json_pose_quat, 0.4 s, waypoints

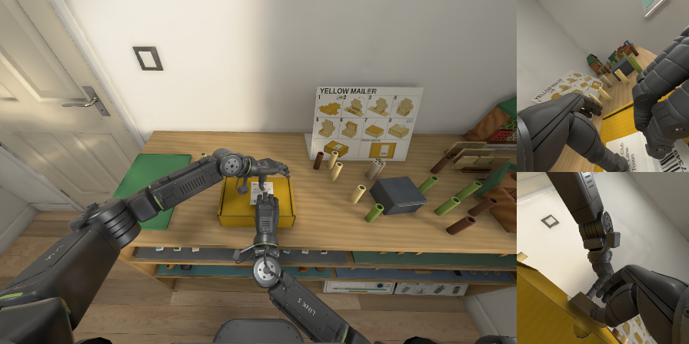R 460 -11 109, 87 -2 -49, 49 -2 87, 16, tips 13 24 105, 18 53 105, 4 52 105, -11 53 102, -23 54 92. L 541 -55 103, 11 -29 -95, -33 89 -31, 81, tips 15 6 103, 18 -89 104, 3 -90 105, -10 -90 102, -24 -88 86. Base. Head 0 49. Camera 131 0 624, 66 0 -75, 0 -100 0
{"right": {"position": [0.460, -0.011, 0.109], "rotation": [0.360, 0.621, 0.600, 0.354], "gripper": 0.016, "thumb": [0.013, 0.024, 0.105], "index": [0.018, 0.053, 0.105], "middle": [0.004, 0.052, 0.105], "ring": [-0.011, 0.053, 0.102], "little": [-0.023, 0.054, 0.092]}, "left": {"position": [0.541, -0.055, 0.103], "rotation": [0.028, -0.172, 0.973, -0.153], "gripper": 0.081, "thumb": [0.015, 0.006, 0.103], "index": [0.018, -0.089, 0.104], "middle": [0.003, -0.090, 0.105], "ring": [-0.010, -0.090, 0.102], "little": [-0.024, -0.088, 0.086]}, "base": [0.000, 0.000, 0.000], "head": [-0.002, 0.850]}

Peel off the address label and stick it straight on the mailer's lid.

{"right": {"position": [0.453, -0.011, 0.111], "gripper": 0.013, "thumb": [0.013, 0.027, 0.104], "index": [0.018, 0.052, 0.105], "ring": [-0.011, 0.052, 0.102], "little": [-0.023, 0.055, 0.092]}, "left": {"position": [0.541, -0.055, 0.101], "rotation": [0.029, -0.171, 0.972, -0.157], "thumb": [0.013, 0.007, 0.102], "middle": [0.003, -0.090, 0.106], "little": [-0.023, -0.087, 0.087]}, "head": [-0.003, 0.847]}
